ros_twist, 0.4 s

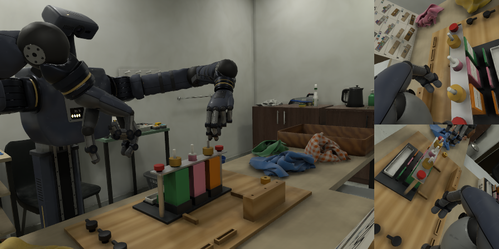R 567 -227 1029, 0 0 -100, 17 99 0, 50, tips 15 14 124, 23 79 126, 6 79 125, -10 41 66, -21 39 59. L 575 156 1001, 0 0 -100, -29 96 0, 55, tips 15 -12 124, 24 -82 125, 6 -82 125, -10 -40 63, -22 -39 58. Base. Camera 1003 -551 1153, -60 79 -14, 80 60 -5

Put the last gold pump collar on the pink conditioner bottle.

right_twist: {linear: {x: 0.000, y: 0.000, z: 0.000}, angular: {x: 0.00, y: 0.00, z: 0.00}}
right_gripper: {position: 0.051}
right_thumb: {thumb_x: 0.000, thumb_y: 0.000, thumb_z: 0.000}
right_index: {index_x: 0.000, index_y: 0.000, index_z: 0.000}
right_middle: {middle_x: 0.000, middle_y: 0.000, middle_z: 0.000}
right_ring: {ring_x: 0.000, ring_y: 0.000, ring_z: 0.000}
right_little: {little_x: 0.000, little_y: 0.000, little_z: 0.000}
left_twist: {linear: {x: 0.102, y: 0.165, z: -0.096}, angular: {x: -0.01, y: 0.00, z: 0.76}}
left_gripper: {position: 0.055}
left_thumb: {thumb_x: 0.000, thumb_y: 0.000, thumb_z: 0.000}
left_index: {index_x: 0.000, index_y: 0.000, index_z: 0.000}
left_middle: {middle_x: 0.000, middle_y: 0.000, middle_z: 0.000}
left_ring: {ring_x: 0.000, ring_y: -0.001, ring_z: 0.003}
left_little: {little_x: 0.001, little_y: 0.001, little_z: 0.003}
cmd_vel: {linear: {x: 0.000, y: 0.000}, angular: {z: 0.000}}
